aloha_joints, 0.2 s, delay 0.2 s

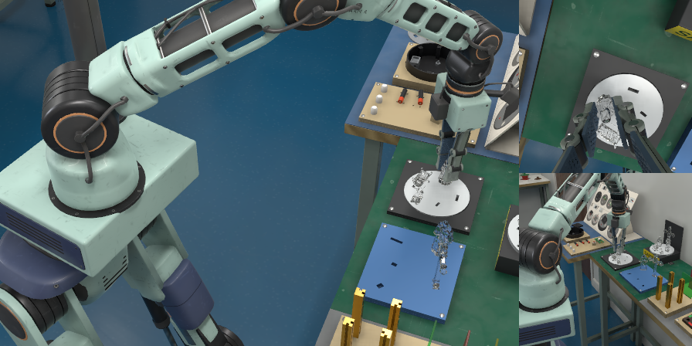R joints -42 58 17 68 -17 55 14, 426 485 55, 0 0 -100, 72 -69 0, 22. Torso joints 388. Base. Camera 731 -580 1034, -41 60 -69, 83 55 -2
[-0.725, 1.015, 0.290, 1.195, -0.297, 0.968, 0.243, 0.16, 0.388, 0.000, 0.000, 0.000]

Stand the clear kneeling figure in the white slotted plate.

[-0.726, 1.023, 0.289, 1.194, -0.298, 0.962, 0.244, 0.00, 0.388, 0.000, 0.000, 0.000]
